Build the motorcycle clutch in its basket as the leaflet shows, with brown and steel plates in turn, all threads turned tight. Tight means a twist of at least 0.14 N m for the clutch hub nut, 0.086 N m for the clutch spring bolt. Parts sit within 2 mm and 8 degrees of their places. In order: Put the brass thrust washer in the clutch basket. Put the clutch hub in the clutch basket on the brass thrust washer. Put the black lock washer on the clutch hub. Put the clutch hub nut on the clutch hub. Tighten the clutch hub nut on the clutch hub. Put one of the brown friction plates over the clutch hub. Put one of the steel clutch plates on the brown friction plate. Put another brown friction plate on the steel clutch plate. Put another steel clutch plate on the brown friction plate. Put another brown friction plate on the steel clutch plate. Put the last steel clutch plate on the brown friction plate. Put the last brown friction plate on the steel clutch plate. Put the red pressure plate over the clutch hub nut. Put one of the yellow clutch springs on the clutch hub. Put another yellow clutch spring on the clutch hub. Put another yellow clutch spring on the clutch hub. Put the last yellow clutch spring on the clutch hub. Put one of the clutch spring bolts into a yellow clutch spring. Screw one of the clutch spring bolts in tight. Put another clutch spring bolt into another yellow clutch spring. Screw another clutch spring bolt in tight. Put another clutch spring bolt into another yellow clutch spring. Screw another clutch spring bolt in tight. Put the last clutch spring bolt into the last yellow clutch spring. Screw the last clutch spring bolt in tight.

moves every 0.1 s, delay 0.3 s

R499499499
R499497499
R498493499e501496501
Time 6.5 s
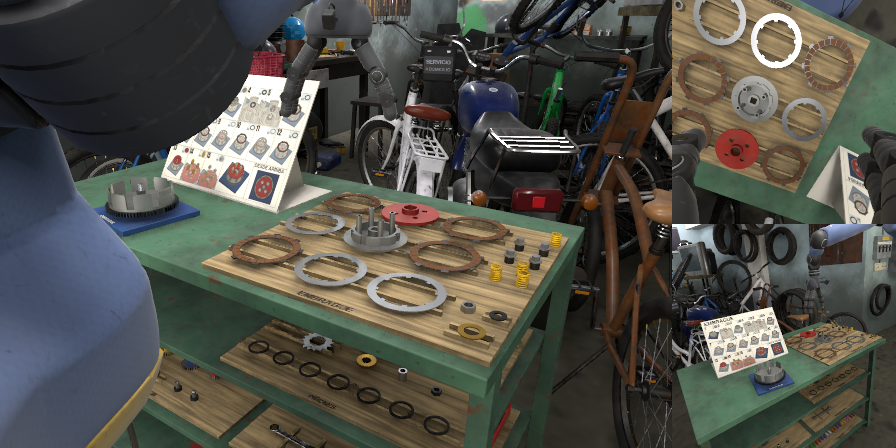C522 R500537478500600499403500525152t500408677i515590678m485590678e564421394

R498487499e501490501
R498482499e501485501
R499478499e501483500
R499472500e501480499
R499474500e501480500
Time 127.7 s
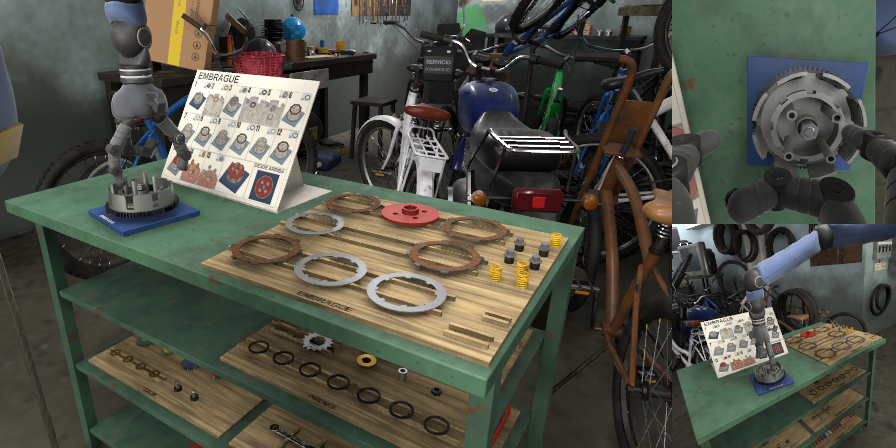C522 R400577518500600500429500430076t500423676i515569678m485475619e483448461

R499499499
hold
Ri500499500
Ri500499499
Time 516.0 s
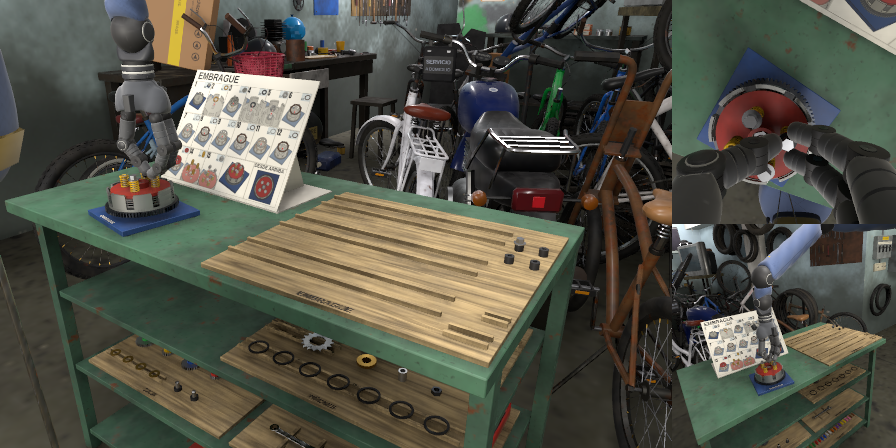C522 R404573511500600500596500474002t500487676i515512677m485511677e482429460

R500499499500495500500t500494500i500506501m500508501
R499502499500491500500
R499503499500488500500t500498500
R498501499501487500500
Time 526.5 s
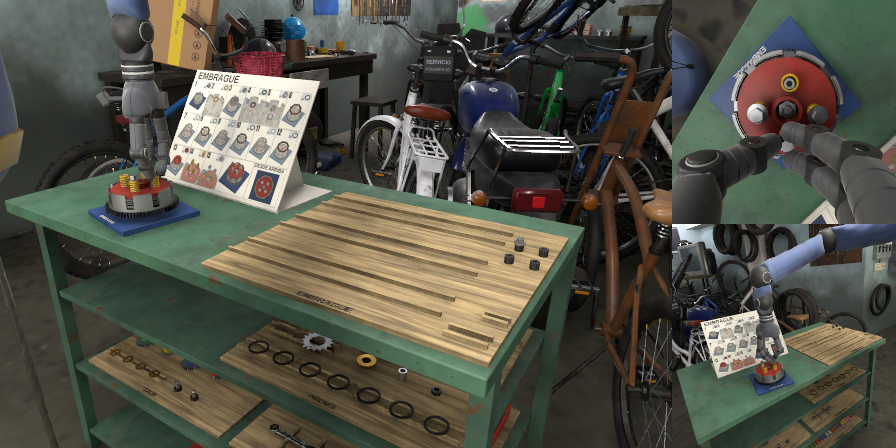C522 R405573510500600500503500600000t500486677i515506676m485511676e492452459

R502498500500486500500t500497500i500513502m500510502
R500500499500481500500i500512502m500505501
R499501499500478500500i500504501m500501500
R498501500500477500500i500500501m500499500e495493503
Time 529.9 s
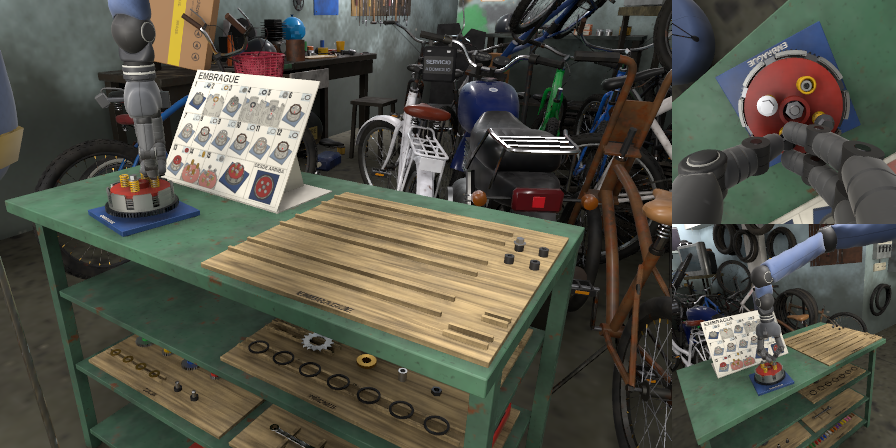C522 R405573510500600501479499598000t500489675i515508676m485508676e492450458

R500506499499523501500t500510498m500495502e506528496
Rt500513496i500495497m500491501e504522497
R501507499500504500500
R501508498t500503496i500501500m500496498
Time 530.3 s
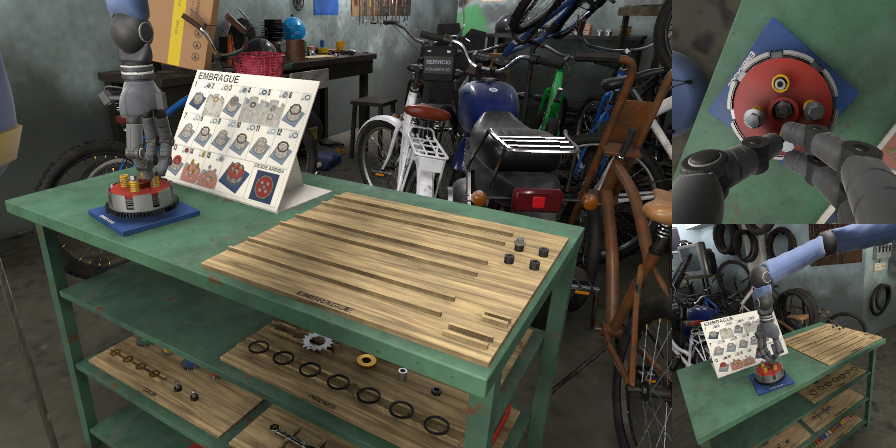C522 R404573510500600500523499597000t500487677i515506675m485511677e493455458

R501508498t500506494i500503501m500494496
Rt500507493
Rt500511491i500505503m500490495
Rt500513492i500507504m500489496
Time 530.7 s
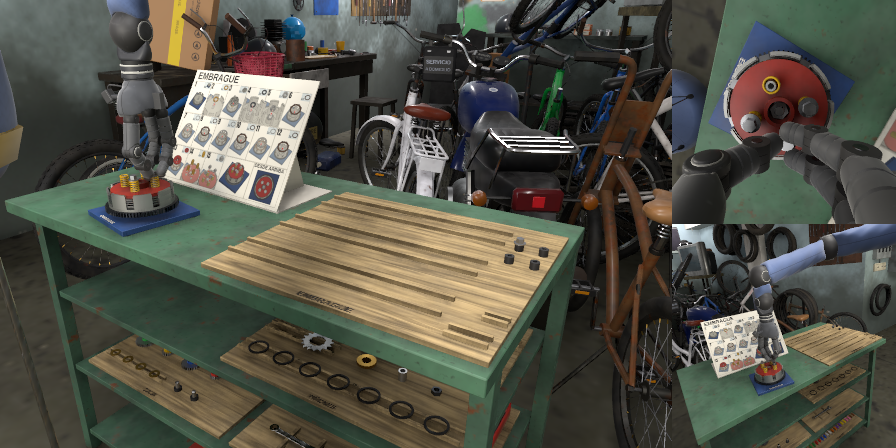C522 R404573510501600501533499594000t500487678i515505675m485511678e493459458

R501504498499500500500t500506498i500503502m500495499
R502501498t500499502i500500499m500500501
R502500499t500497502i500501500m500501501
R502499499t500496501i500503500m500503501
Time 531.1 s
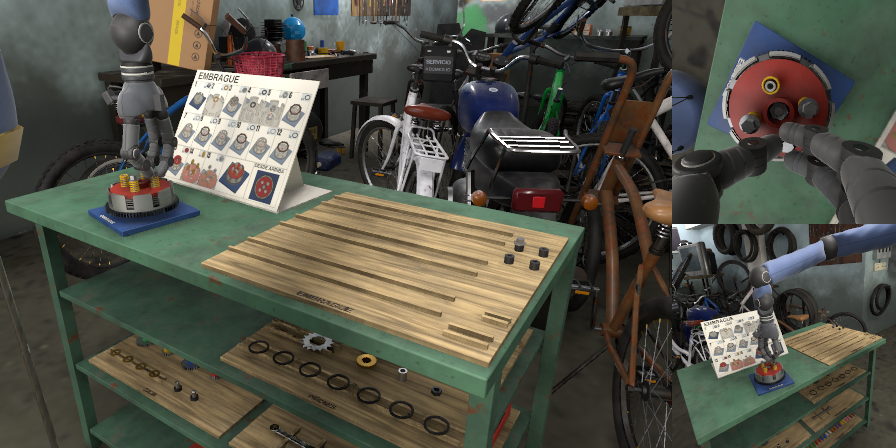C522 R404573511500600501533499594000t500487674i515505674m485511676e494459458

R502498499t500496501i500505500m500505501
R502497499t500497500
R502495499500495500500i500505500m500505501e500491501
R503493499500485500500m500502500e499477502
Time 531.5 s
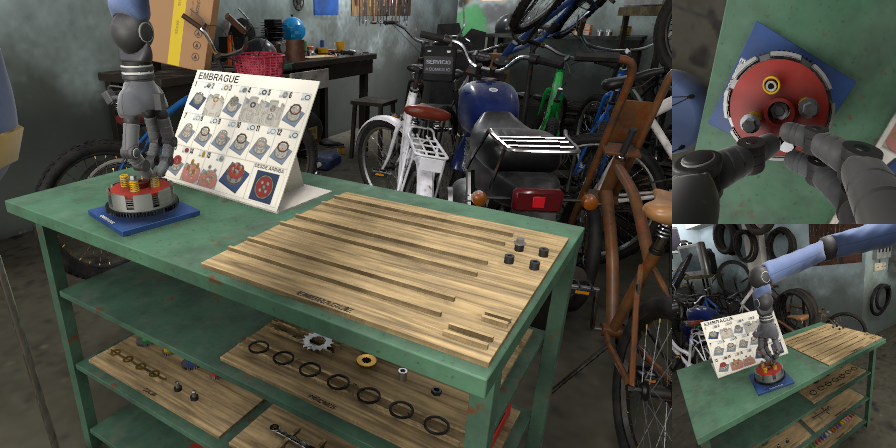C522 R404573510500600500533500594002t500484676i515505674m485512676e494459458

R503492499500477499500i500504501m500500499e495472503
R500495500500472500500t500499500i500505501m500500501e492468504
R499499500500470500500i500505502m500501501e492474503
R499501500500469500500i500505502m500502501
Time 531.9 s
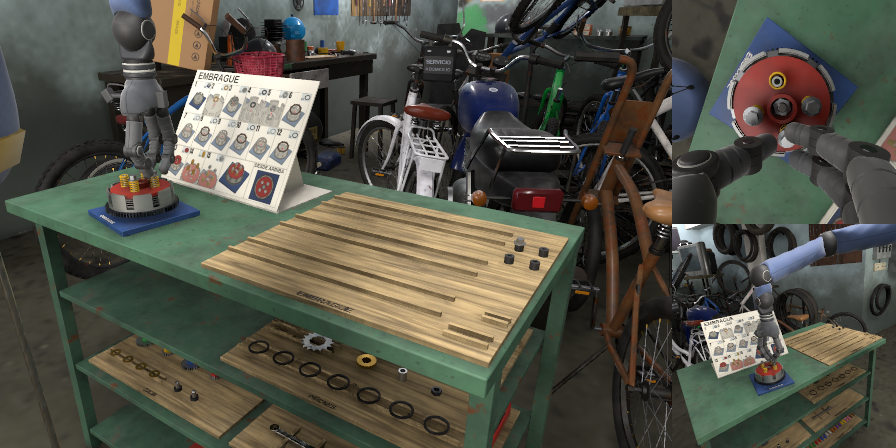C522 R405571510500600500519500598009t500482676i515510674m485516677e494455458

R499500500500469500500t500499501i500504503m500502501
R500501500500469500500t500499501i500504502e495490501
R500501500500470500500
R500501499500470499500t500499500m500501500
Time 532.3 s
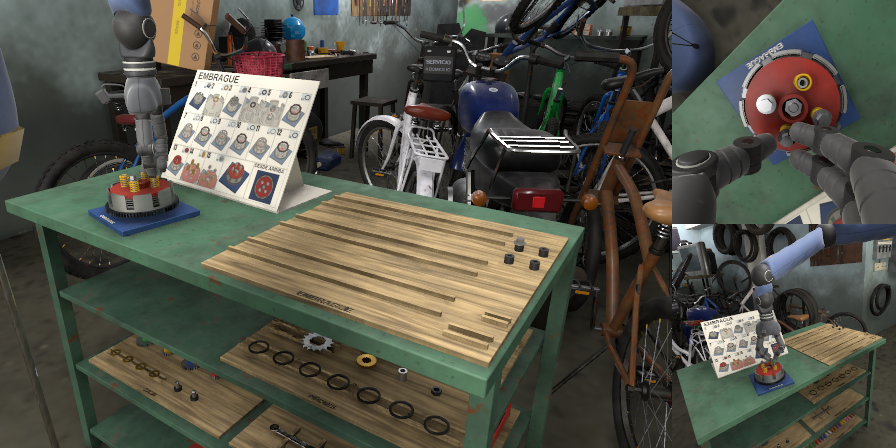C522 R405571510500600500476500597013t500481676i515515676m485517677e491444459

R500500500500469499500e497497501
R499501500500469500500
R499502500500470500500
R499502500500470500500
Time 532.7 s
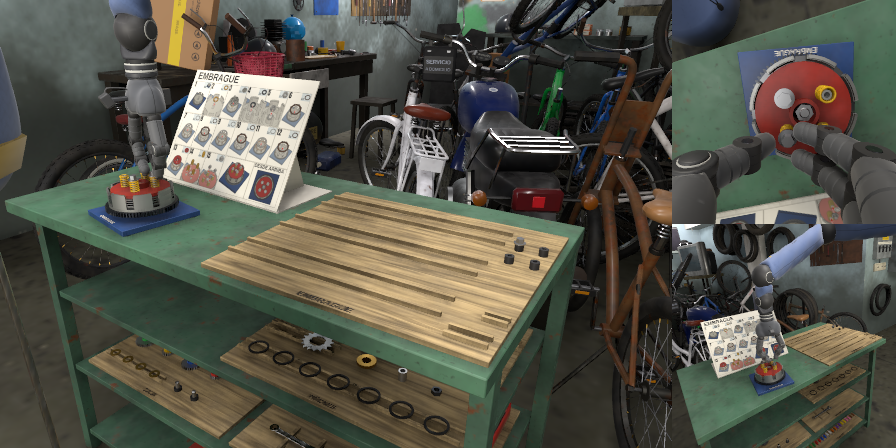C522 R406572511500600500436500577017t500480677i515519678m485519678e489439459

R499501500500477500500
R499499500500489500500
hold
R499499499
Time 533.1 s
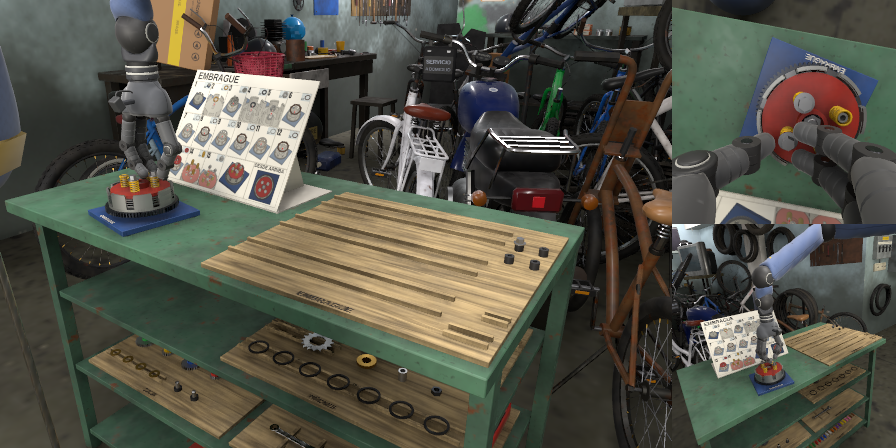C522 R406573511500600500410500543017t500479676i515519678m485519678e488437459

hold
R499496499
R499491499
R499486499
R499485499
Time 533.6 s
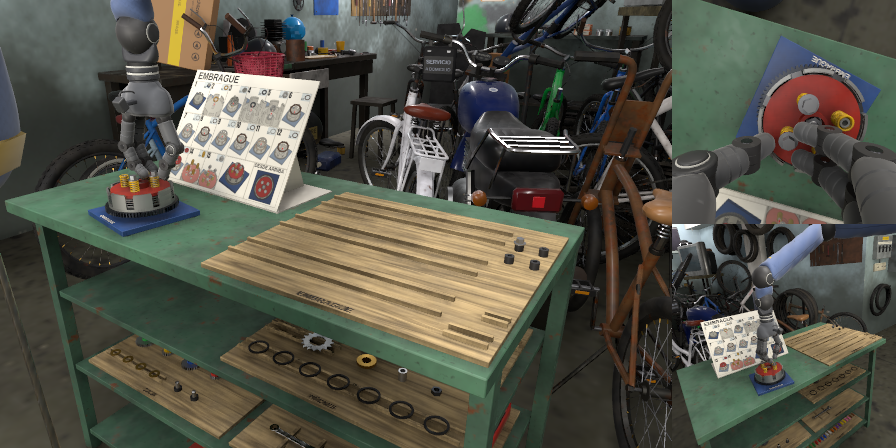C522 R406573511500600500408500538017t500479676i515519678m485519678e488436459

R498489499e498492500
Re496496501
R499498500
hold
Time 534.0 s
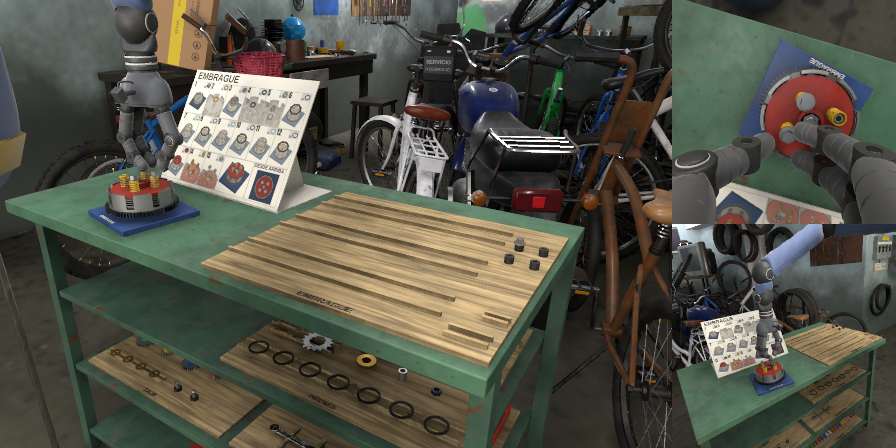C522 R406568511499600500408499538017t500479676i515519678m485519678e489434459

hold
hold
R508495497t500495500i500506500m500506500
R520492494500499499500t500493500i500507500m500507500
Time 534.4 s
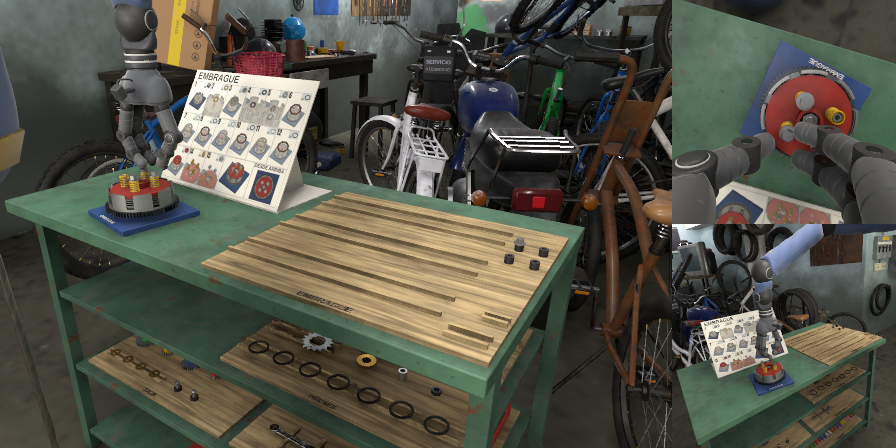C522 R406568511500600500408500538017t500479676i515519678m485519678e488432459

R534491490500496500500
R544494487500493500500
R554497484500491500500e544491481
R558499483500489500500i500501500e543489479
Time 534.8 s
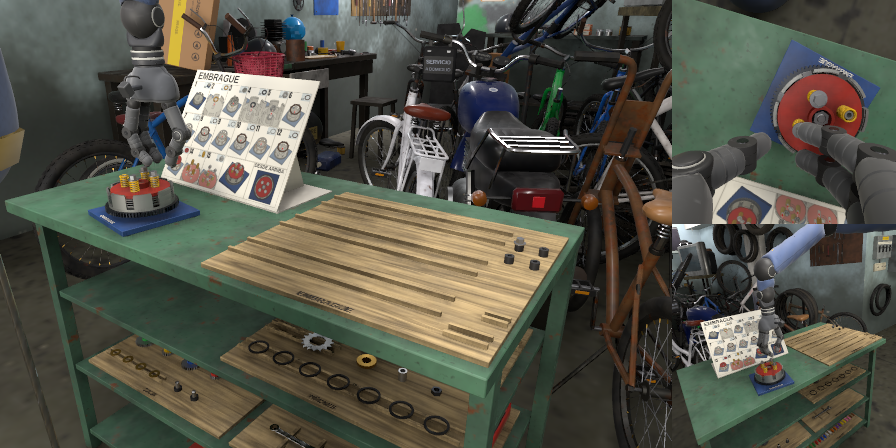C522 R412566510500600500407500537027t500474677i515524678m485524678e492431458

R561499483500488499500e545490476
R561500483500488499500e545493474
R563501483499489499500e545494472
R563501483499489500500e542494471
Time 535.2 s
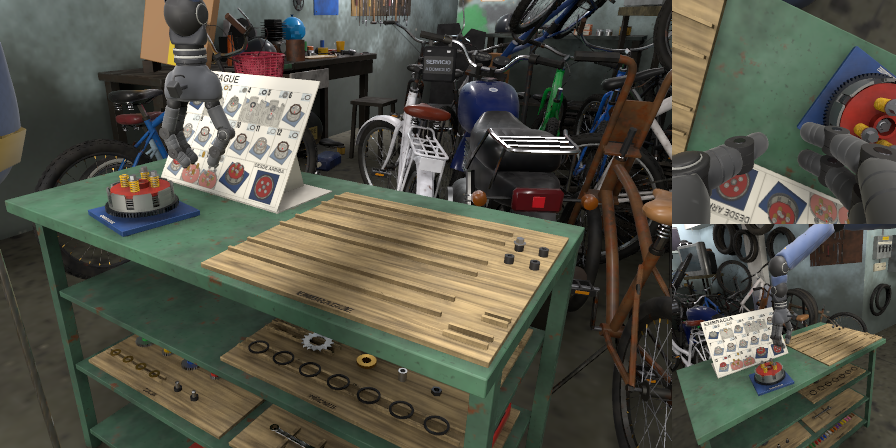C522 R435565503500600501403500524031t500472676i515526678m485526678e510426450

R562502482499489500500e540495470
R562502483500489499500e540497468
R562501483500488499500e538497467
R562502482500488500500e535497467
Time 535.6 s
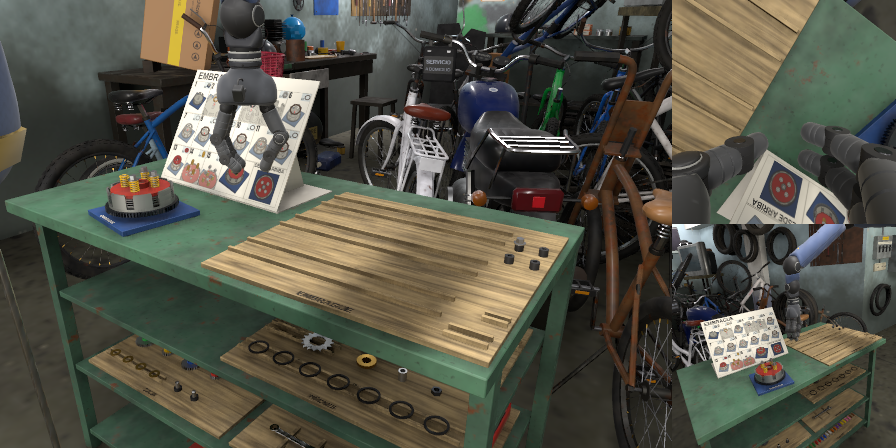C522 R462566496500600500400500507031t500472676i515526678m485526678e529422438

R563502483500489499500e533496466
R562502483500489499500e531498466
R560503483499489499500
R560501484500489499500e534514462
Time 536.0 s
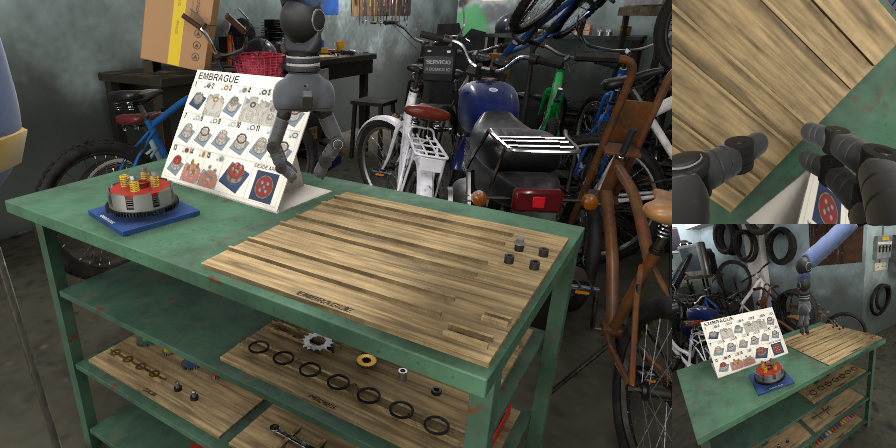C522 R488568489499600500401499490031t500472676i515526678m485526678e545420423

R560502484500489499500e542534453
R562504482500489500500e543547448
R563505482500489499500e534540453
R563504482500489499500
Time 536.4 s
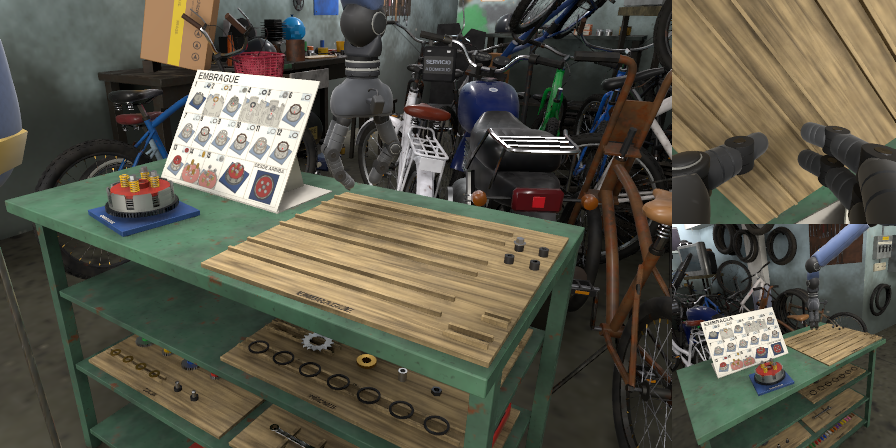C522 R514569483500600500404500474031t500472676i515526678m485526678e559420408

R560504483500489499500
R560505483500488499500e516515468
R560507483500488499500e514515470
R560510483500489499500
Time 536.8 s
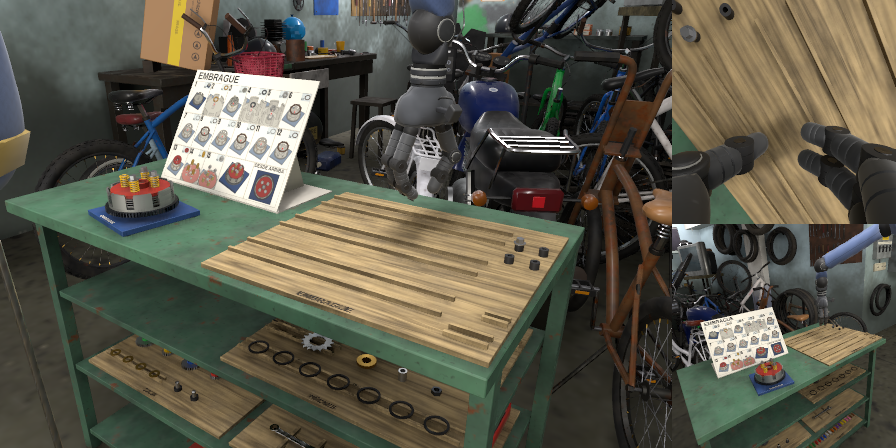C522 R541571476499600500409499458031t500472676i515526678m485526678e574434387

R554511486500492499500
R546511487500495499500
R536513489
R526514492
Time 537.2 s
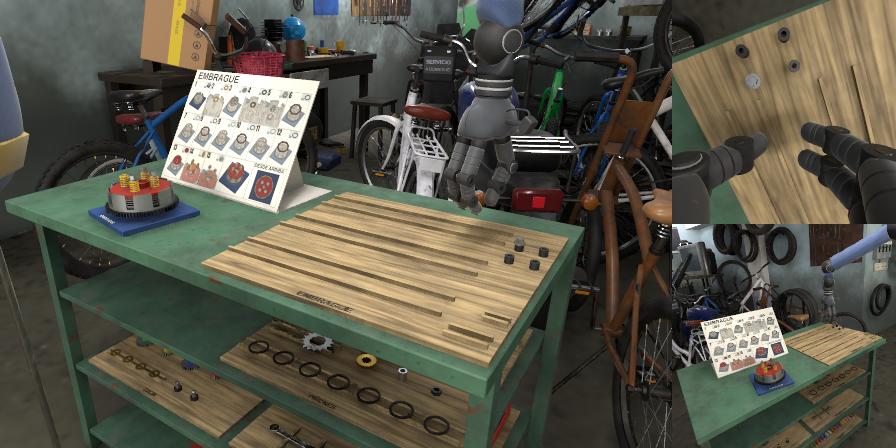C522 R566576469499600500417499444031t500472676i515526678m485526678e580439374

R516513495
R508510497
R502505498
hold
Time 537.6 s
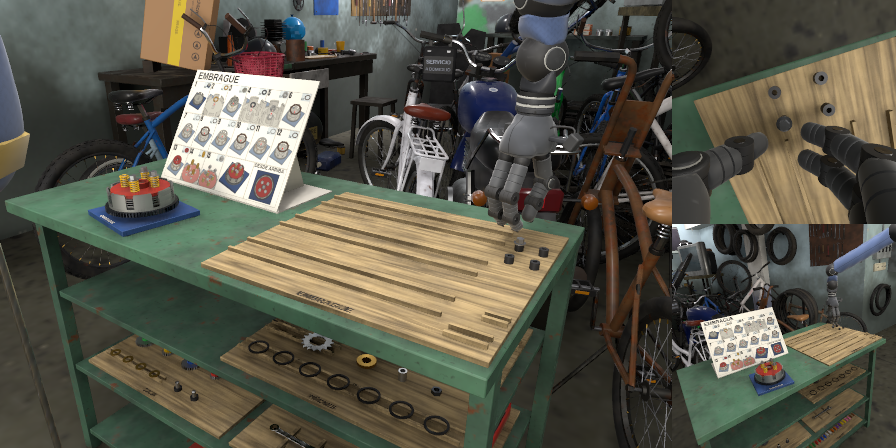C522 R580582465499600500419499441031t500472676i515526678m485526678e582442370

hold
R499498500
R499499500
R498507499
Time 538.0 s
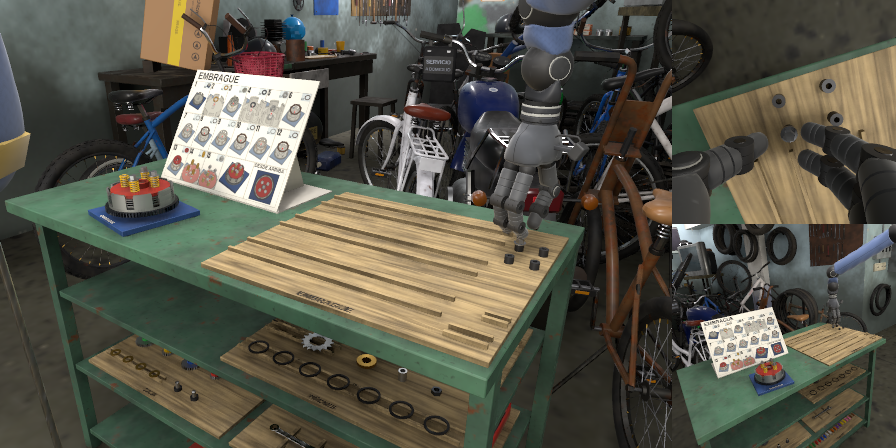C522 R582584464500600500419499441031t500472676i515526678m485526678e582444369

R498515498500499499500
R498517498
R498512499
R499506499
hold
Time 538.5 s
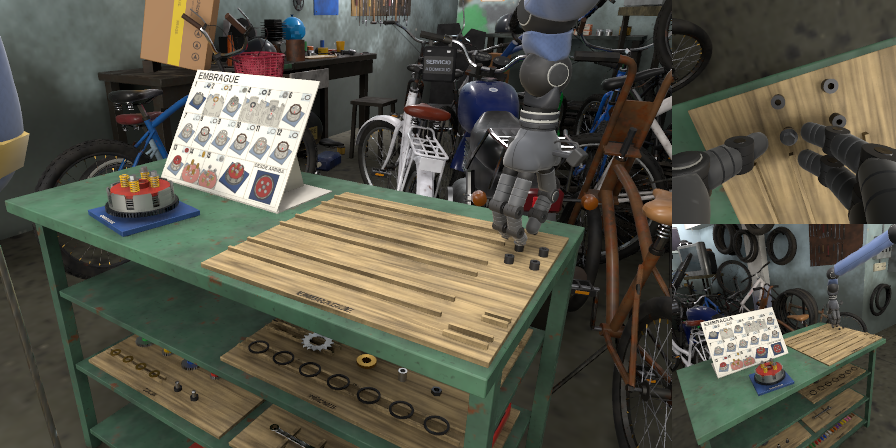C522 R582588464500600500419500441031t500472676i515526678m485526678e582445370

hold
hold
hold
hold
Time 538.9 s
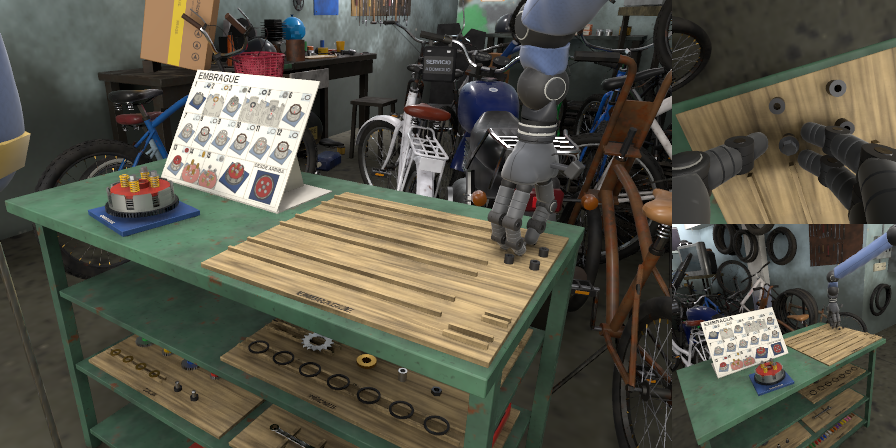C522 R582592464500600500419500441031t500472676i515526678m485526678e581447371

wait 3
Rt500505500i500495500m500496500
hold
Rt500505500m500496500
Rt500505500i500495500m500496500
Rt500505500i500495500m500496500
R498498500t500505500i500495500m500496500
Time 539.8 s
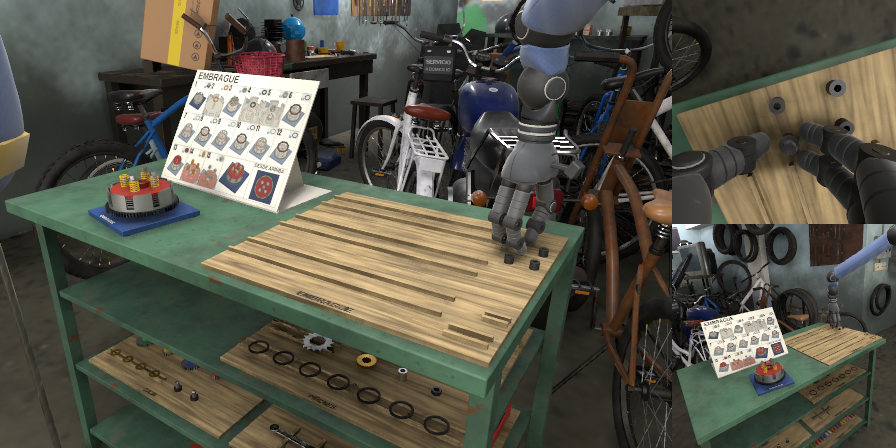C522 R582592464500600500419500441025t500476676i515523678m485523678e581447371

Rt500505500i500495500m500496500
Rt500505500i500500501m500495500
Rt500499500i500501500
Rt500502499i500497499m500499500
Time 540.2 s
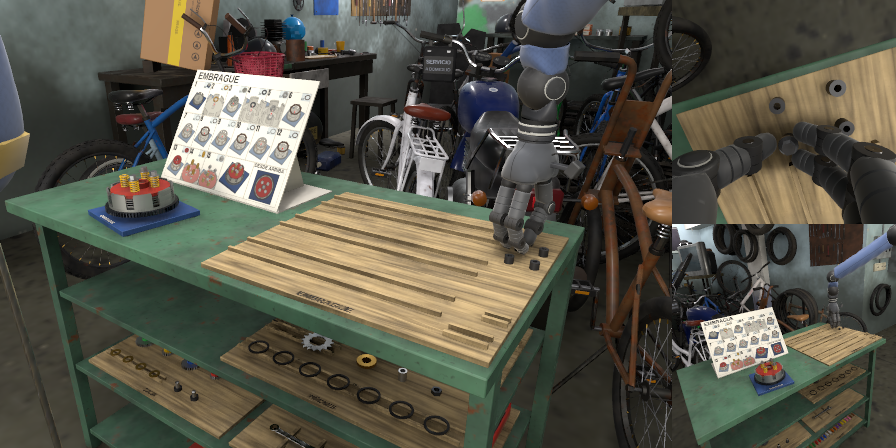C522 R582592464500600500419500441014t500482676i515518678m485519678e581447371

R499498499t500505498i500494498m500498499
Rt500506498
Rm500497498
Rt500505498i500495498
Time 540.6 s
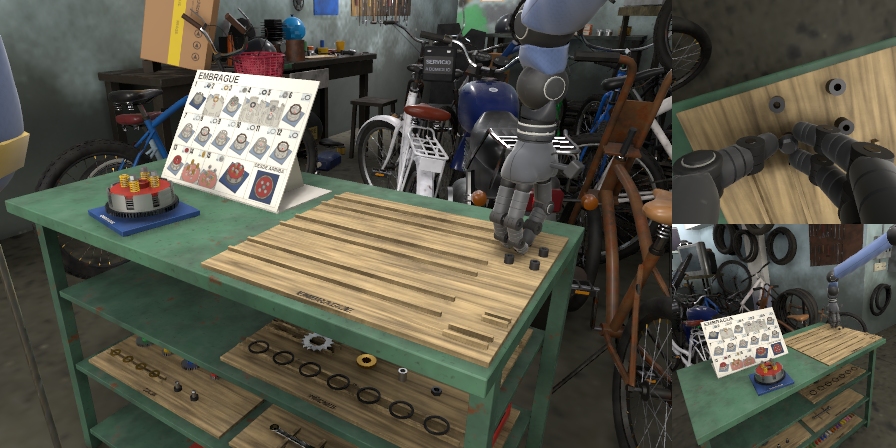C522 R582592464500600500419500441012t500483677i515518678m485516678e581447371

R499496499
R499492499i500494498
R499487500t500505498
R499482500m500497499
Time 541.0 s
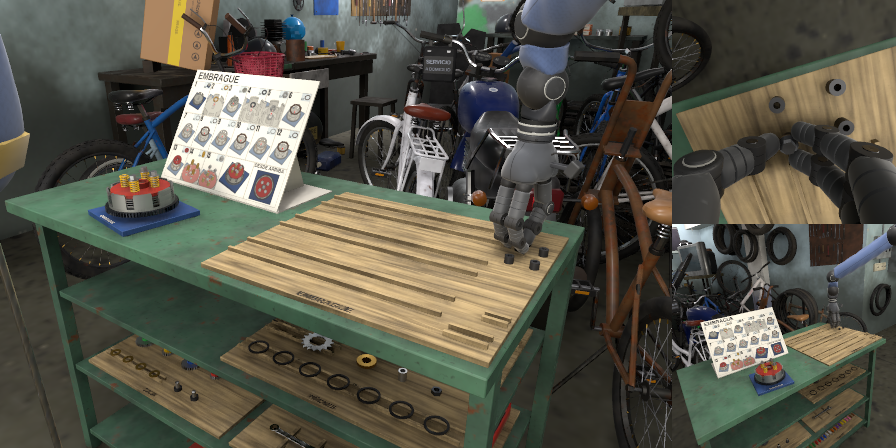C522 R582592464500600500419500441010t500484676i515517678m485516678e581447371

R499481499t500506498
R499483498
R499487499
Rm500496499
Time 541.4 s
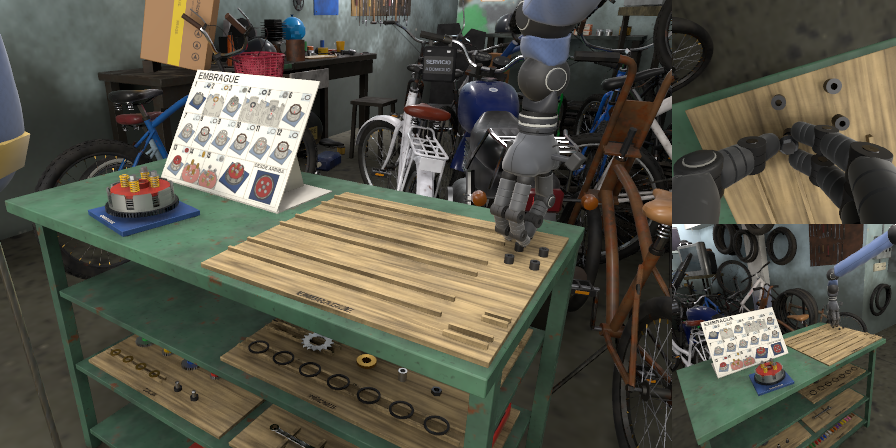C522 R582587465500600500419500441009t500484676i515516678m485516677e582445370

Ri500494498
hold
hold
R493487500
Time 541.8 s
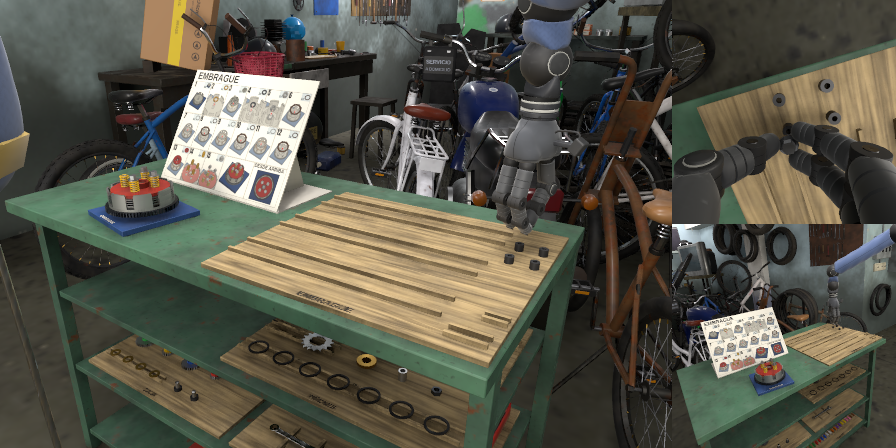C522 R582583464500600500419500441009t500485676i515516678m485516677e582444368

R486477502500498500500
R472473506500489500500t500507498i500493498
R459476509500479500500e495487513
R446479513500471500500e492487521
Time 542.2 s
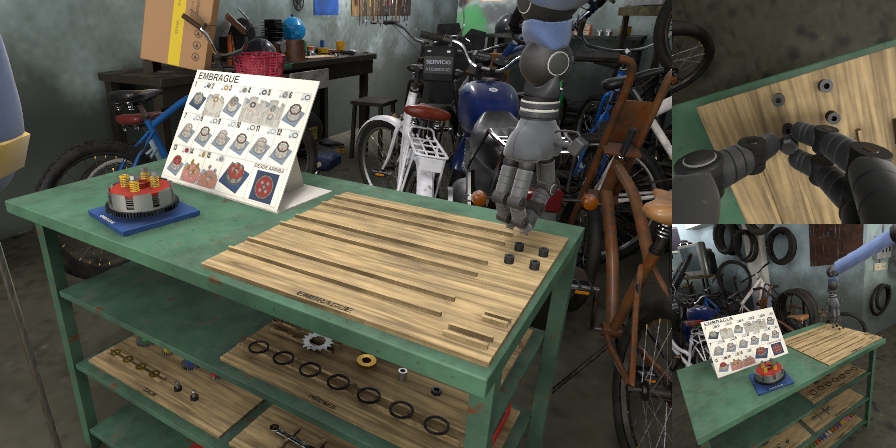C522 R581582464500600500419500441009t500484676i515516678m485516678e582443368

R438482515500467500500e490486525
R434486515500465500500
R435488514500465500500
R435490514499465500500
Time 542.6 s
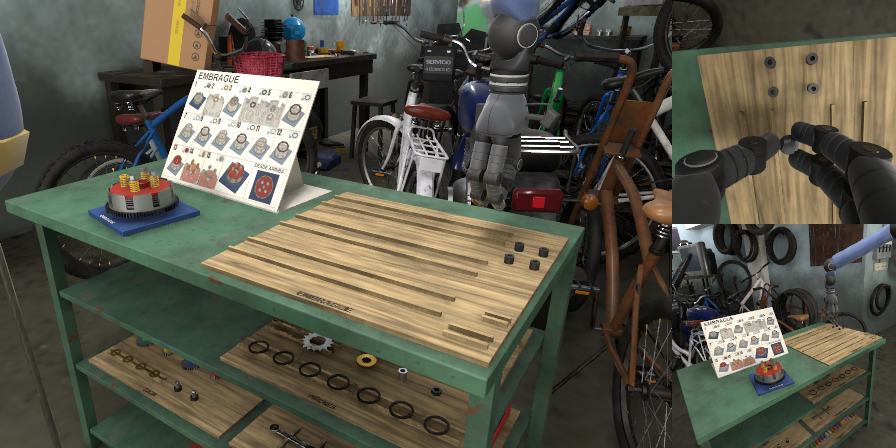C522 R566572468501600501438501422009t500485677i515516678m485516678e581437371

R434492515499465500500e481490538
R433493515500465501500e478490540
R433494515500466501500e477491539
R434495514500466500500e474494541
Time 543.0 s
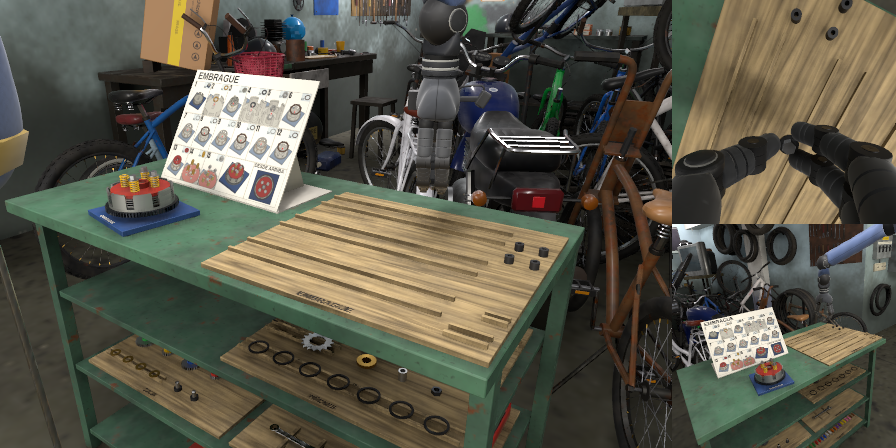C522 R539567475501600501484501401009t500485677i515516678m485516678e575433384

R434496515500466500500e471494542
R433496515500465500500e468493542
R434496515501465500500e466494541
R434496515501465500500e464494540
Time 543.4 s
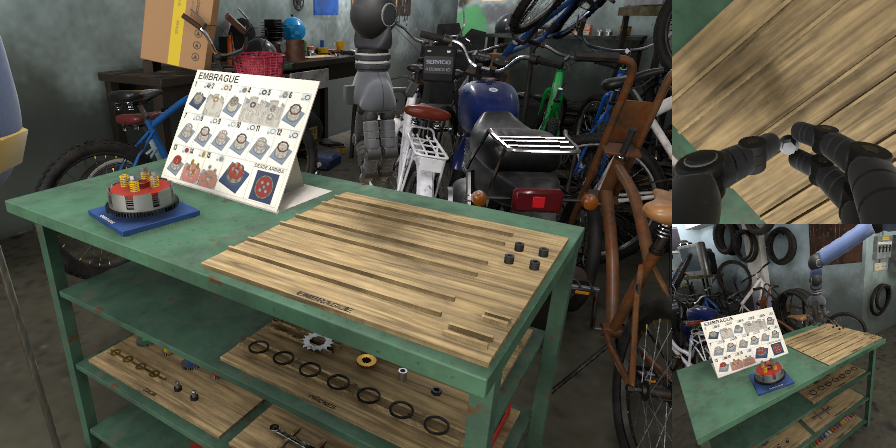C522 R512565481500600501534500406009t500485677i515516678m485516678e565428401

R434495515500466500500e461493540
R433496514500466500500e457495540
R434496515501466500500e455495538
R434497514501465500500e453495536
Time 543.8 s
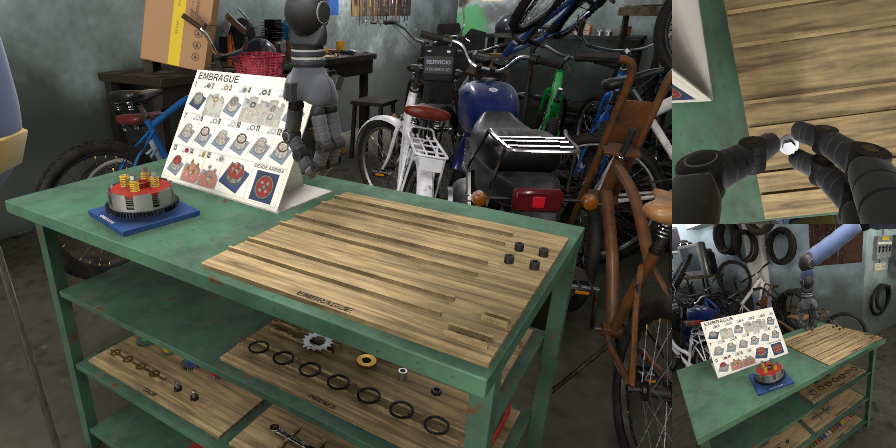C522 R484564488500600501576501435009t500485677i515516678m485516678e550424420

R434497515500465500500e450495535
R433497515500465500500
R434497515501466500500
R434499514501466499500
